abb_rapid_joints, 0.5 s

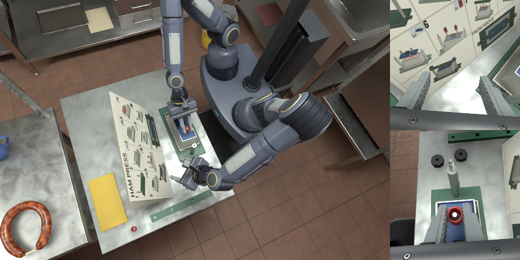R joints -13 43 18 121 37 11 78, 345 100 147, 0 65 -76, 100 0 0, 20. L joints 8 19 -19 116 47 39 62, 449 252 187, 40 -51 -77, -79 -61 0, 66. Torso joints 577. Base. Camera 553 422 1102, -23 -30 -93, -91 40 10
T_ROB_R: MoveAbsJ [-12.5,43.2,18.1,120.6,37.3,10.9,78.4], vmax, fine, tool0;
T_ROB_R: g_MoveTo 19.9;
T_ROB_L: MoveAbsJ [8.1,18.9,-19.2,116.3,47.2,38.8,62.2], vmax, fine, tool0;
T_ROB_L: g_MoveTo 66.0;
Set_torso [576.5];
Set_base [0.0,0.0,0.0];

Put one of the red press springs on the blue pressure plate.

T_ROB_R: MoveAbsJ [-9.0,47.5,20.5,120.7,37.1,7.0,75.4], vmax, fine, tool0;
T_ROB_R: g_MoveTo 15.8;
Set_base [-0.1,0.0,0.0];
